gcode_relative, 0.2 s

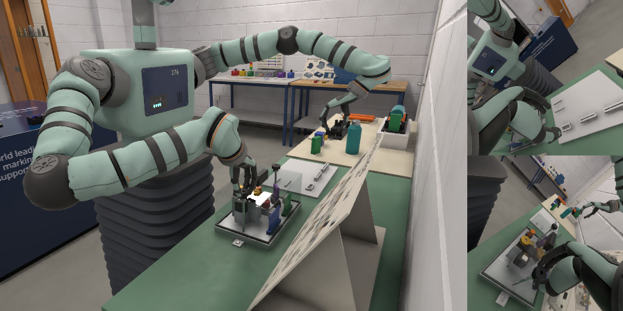R 403 -104 136, 0 -1 -100, 15 99 -1, 19, tips 11 24 104, 20 55 105, 5 55 106. L 511 302 212, 0 0 -100, 95 32 0, 35, tips 13 -15 104, 20 -63 106, 6 -63 105. Base. Camera 715 -652 469, -49 80 -36, 85 52 -2

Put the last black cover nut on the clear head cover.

T1 G91 G1 X-1.2 Y0.6 Z-0.4 A0.0 B0.3 C-23.4 S3.6
T2 G91 G1 X0.0 Y0.0 Z0.0 A0.0 B0.0 C0.0 S34.9
